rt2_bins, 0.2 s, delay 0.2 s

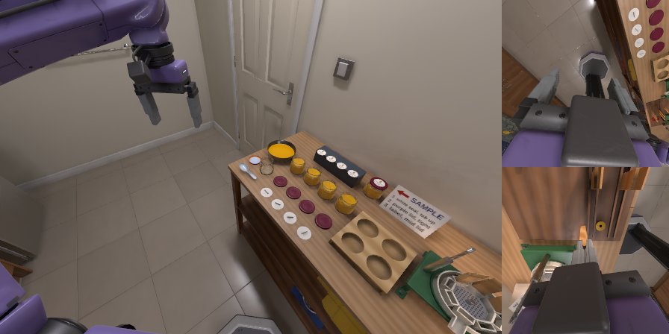R 55 -647 153, 0 0 -100, -79 61 0, 5. L 493 228 482, 0 0 -100, 0 -100 0, 94. Base. Camera 130 9 708, 70 8 -71, 11 -99 0

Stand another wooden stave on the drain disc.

0 169 139 145 129 128 183 255 128 128 128 128 128 128 0 128 128 128
